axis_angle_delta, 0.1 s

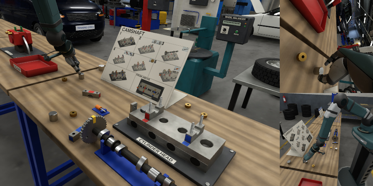R 648 15 899, 24 -38 -89, 84 55 0, 22, tips 15 21 124, 15 73 126, 7 43 74. Base. Camera -202 -536 1279, 87 22 -45, 28 -96 7

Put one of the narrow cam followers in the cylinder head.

position: 0.4 -0.5 -1.3; rotation: 0.09 -0.25 -0.96 0.5; gripper: 2.3; thumb: 0.0 0.0 0.0; index: 0.0 0.0 0.0; middle: 0.0 0.0 0.0
base: 0.0 0.0 0.0
